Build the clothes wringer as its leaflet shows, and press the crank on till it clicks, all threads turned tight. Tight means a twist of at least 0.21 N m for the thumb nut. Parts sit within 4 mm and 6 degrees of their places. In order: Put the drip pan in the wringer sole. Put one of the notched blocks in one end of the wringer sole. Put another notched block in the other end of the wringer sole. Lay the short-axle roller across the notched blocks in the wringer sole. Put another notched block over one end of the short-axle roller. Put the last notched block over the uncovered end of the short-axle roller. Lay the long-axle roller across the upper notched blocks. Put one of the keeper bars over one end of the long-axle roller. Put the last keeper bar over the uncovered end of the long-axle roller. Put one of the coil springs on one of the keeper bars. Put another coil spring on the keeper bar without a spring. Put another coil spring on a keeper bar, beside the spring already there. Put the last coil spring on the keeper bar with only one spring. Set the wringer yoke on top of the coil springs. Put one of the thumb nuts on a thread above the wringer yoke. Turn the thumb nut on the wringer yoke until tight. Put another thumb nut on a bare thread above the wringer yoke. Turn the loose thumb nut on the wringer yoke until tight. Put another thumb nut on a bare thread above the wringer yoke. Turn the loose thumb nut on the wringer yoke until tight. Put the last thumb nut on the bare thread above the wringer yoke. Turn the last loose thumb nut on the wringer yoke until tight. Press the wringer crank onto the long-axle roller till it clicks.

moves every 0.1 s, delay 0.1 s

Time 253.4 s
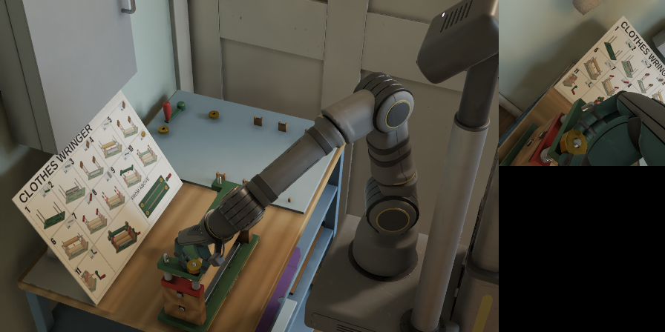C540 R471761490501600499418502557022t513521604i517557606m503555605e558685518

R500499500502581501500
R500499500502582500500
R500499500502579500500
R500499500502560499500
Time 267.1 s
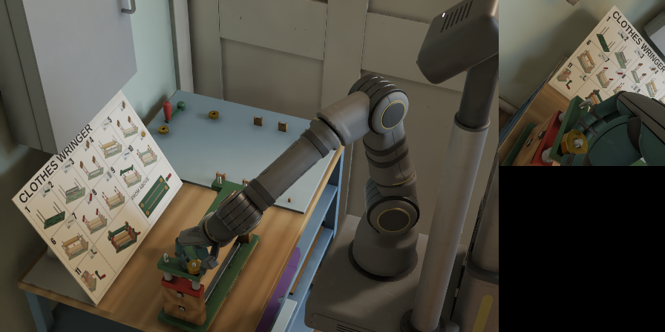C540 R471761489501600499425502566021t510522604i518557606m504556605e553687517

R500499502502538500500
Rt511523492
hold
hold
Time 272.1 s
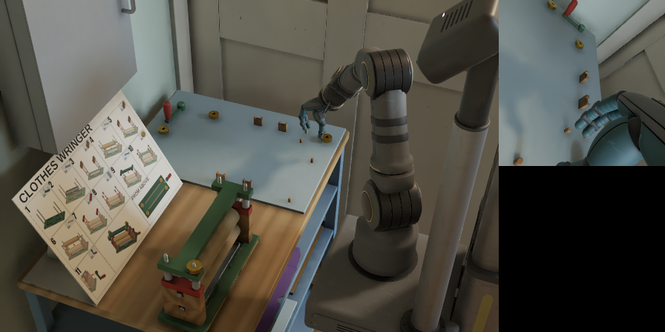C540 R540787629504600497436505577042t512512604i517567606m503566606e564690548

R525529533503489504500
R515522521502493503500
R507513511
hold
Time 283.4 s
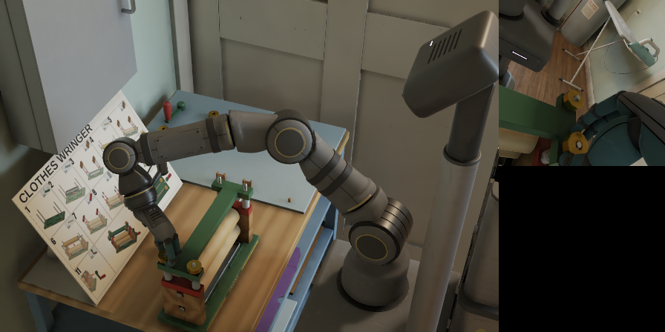C540 R457760496500600500560500420022t513522604i518556605m504558605e517706520

hold
R501501500500512500500t501514496
R501500500500525500500
R501500499500545500500
R501500499500560500500t501514497i499491498
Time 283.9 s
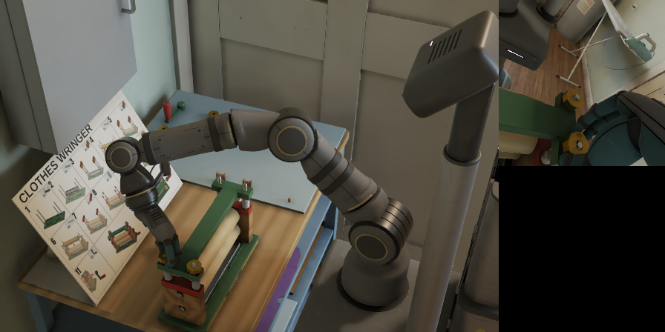C540 R458760496500600500553500415023t513521604i518556605m504557605e518704520

R501500499500571500500
R500500499499577500500t502514497
R500501500499579501500
R500501500500579501500
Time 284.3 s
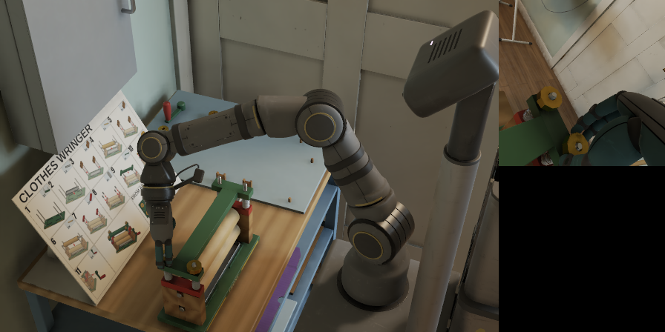C540 R458760495500600500490500401023t513520605i518555605m504557605e533693518

R500501500500577501500
R500501501500574500500
R499501501500567500500
R499500502500558501500
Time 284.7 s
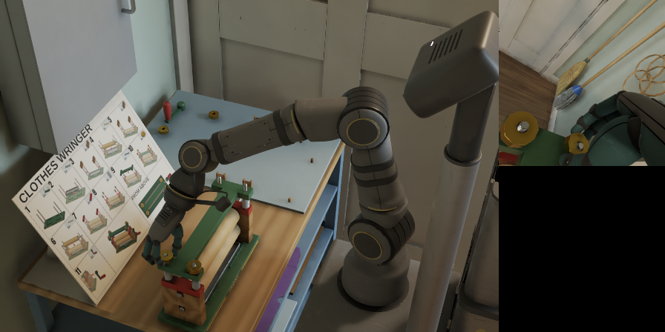C540 R458761494500600501420501440022t513522604i518555605m504558605e549686506

R499500501500551501500t500511497
R499500501500548501500
R499501501500547501500
R499501501501547501500
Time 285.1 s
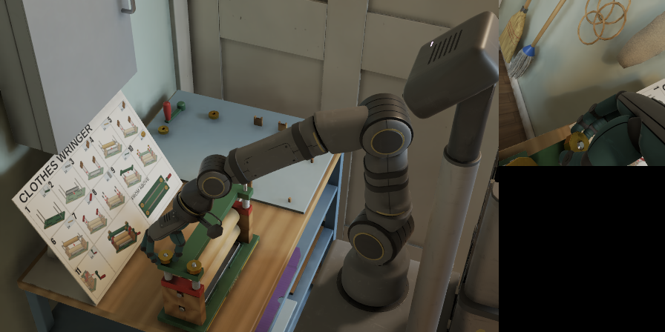C540 R457761494501600500400501495021t514523604i518556605m504559605e556685500

R499500502501549500500
R499500502501558500500
R498500503501567500500
R498500504502575501500
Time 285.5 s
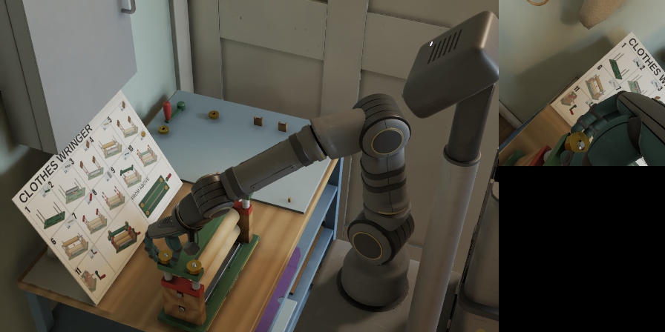C540 R457761494501600499410501544021t513524604i518556606m504559605e553685501

R499499504502578501500
R500500504503580501500
R500500503502580500500
R501500503502580499500
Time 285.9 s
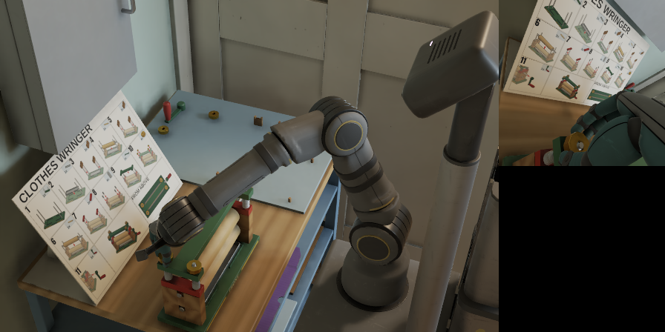C540 R456761495500600498468501595021t514523604i518556605m504558605e534691506

R502500502502574498500
R502500501501554498500
hold
hold
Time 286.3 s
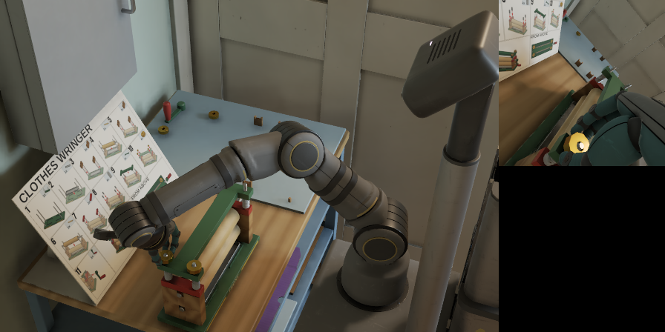C540 R456761496500600500545500589021t514522604i518555605m504558605e517702504

hold
hold
hold
R503499499500491499500t499508498i499494498m500496499
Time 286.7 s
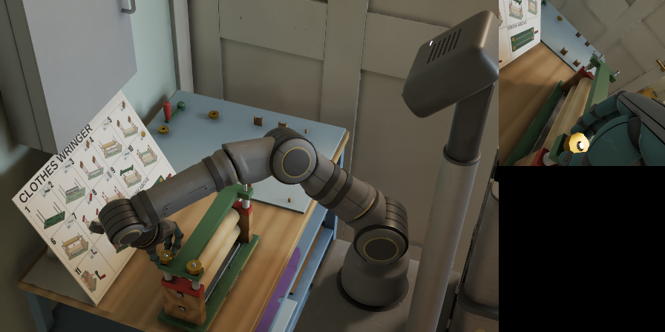C540 R456761496500600500555500584021t514522604i518555605m504558605e515704503

R504499499501480500500t500502500i500498500m500499500
R504499499500460500500t500499500i500501500m500501500
R503499499500442500500t499499500i500501500m500502500
R502499500500428499500t498499500i500502500m500503500
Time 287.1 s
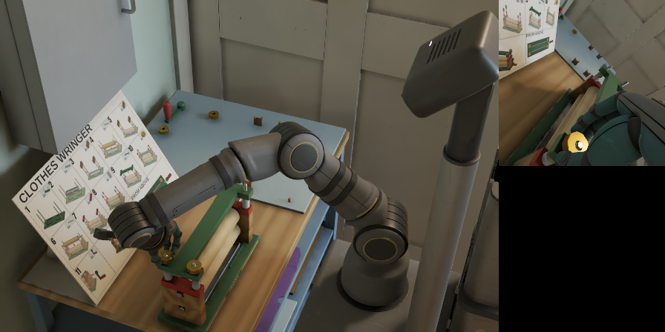C540 R457761496500600500535500594025t516520605i519557606m504558605e518701503

R501498500501422500500t499498500i500502500m500503500
R500498500501420500500t499494500i500507500m500506500
R501499500501420500500t498494499m500504500
R501499500501423500500t498496499m500502500
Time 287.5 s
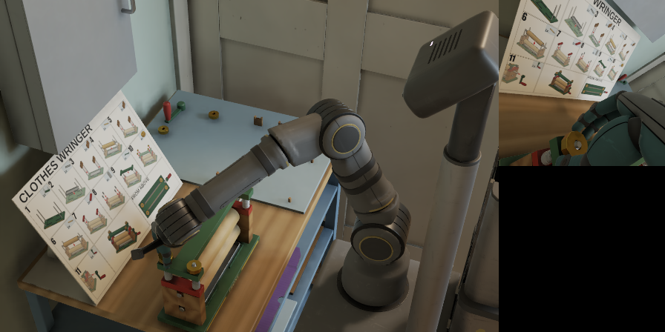C540 R457761495500600499458501591033t515516605i518562606m504563605e535690505

R501500500501428500500t499499500i499501500
R500499501501434501500
R499498501501442502500
R498497502501447503500
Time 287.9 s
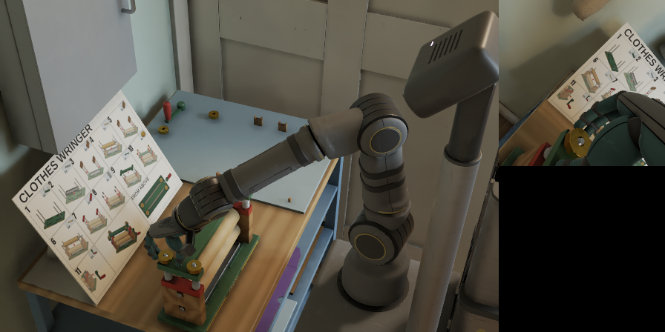C540 R458761495502600499407502537037t513514605i518564606m504564605e553685501

R498497503500451502500
R498497503500451502500
R497498502500450502500
R498498500499447502500
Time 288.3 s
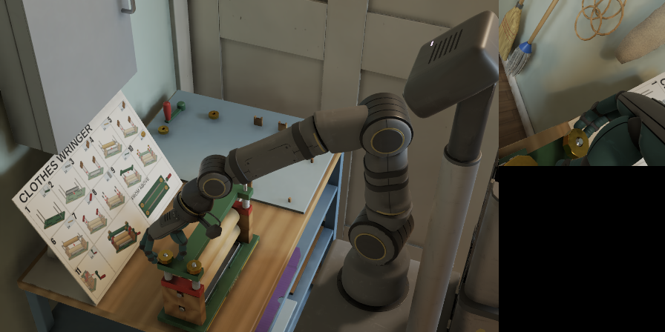C540 R458761495501600500401501486037t513514605i517564606m504564605e556685501

R498499500499439501500
R499499500499431501500
R499499500499424501500
R500499500498421501500
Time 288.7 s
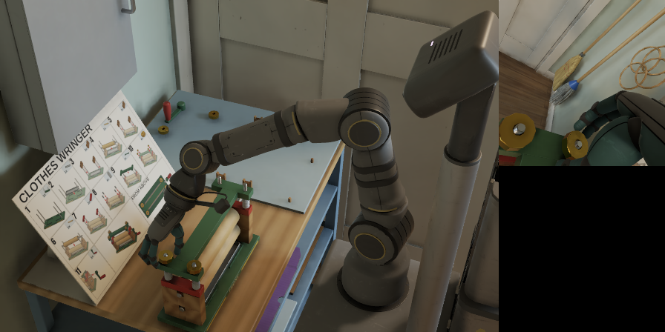C540 R457761495500600501429501430037t513514605i517564606m504564605e548686506

R500499501499420500500
R501500502499420500500
R501500502500420499500
R501501503500424499500
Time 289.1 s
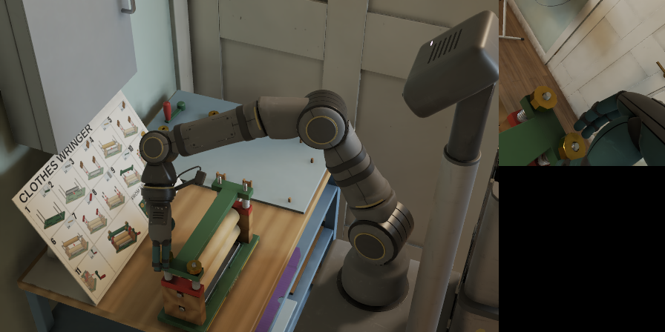C540 R457760495499600500504500400037t513514605i517564606m504564605e531694516

R500501503500444499500
R500501502500466499500
hold
hold
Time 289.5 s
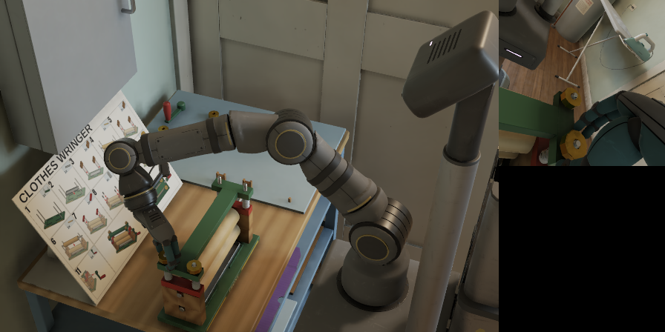C540 R457761495500600499559499419037t513514605i517564606m504564605e517705518

hold
hold
R500499501500501500500t500503500i500496500m500497500
Rt500505500i500494500m500495500
R500499501500502500500t499505500i500494500
